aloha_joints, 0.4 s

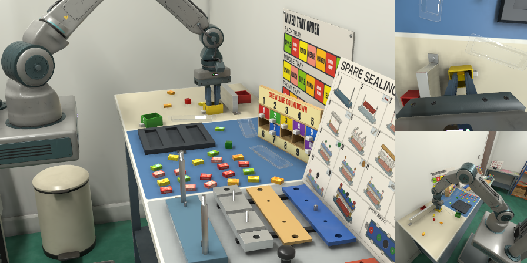R joints -27 46 -22 93 22 45 78, 607 117 27, 1 0 -100, -99 -14 -1, 17. Torso joints 504. Base. Camera 205 -1472 558, 20 91 -36, 97 -22 -3
[-0.474, 0.807, -0.379, 1.620, 0.380, 0.783, 1.360, 0.15, 0.504, 0.000, 0.000, 0.000]

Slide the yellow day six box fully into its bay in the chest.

[-0.472, 0.807, -0.377, 1.619, 0.378, 0.783, 1.353, 0.29, 0.504, 0.000, 0.000, 0.000]
